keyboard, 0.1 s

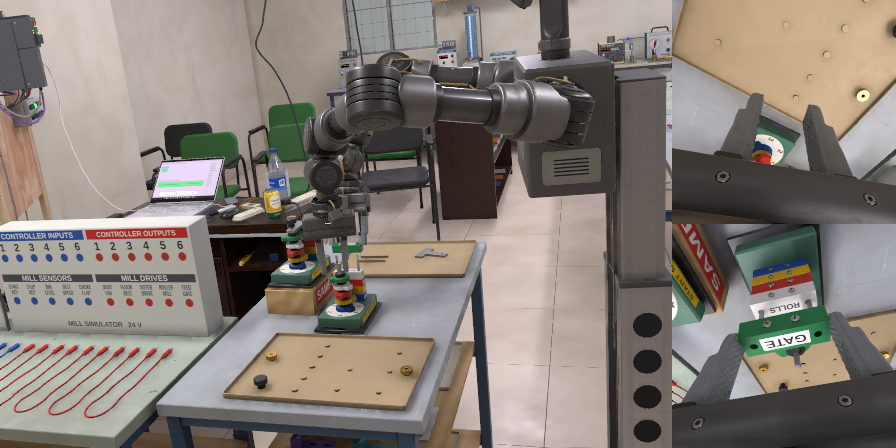R -34 556 1782, -10 95 -30, 95 0 -31, 75. L -64 519 1484, 0 100 0, -100 0 1, 36. Base. Camera 746, -3 27 96, 99 12 0

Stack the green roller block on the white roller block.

R> a1 s2 x17
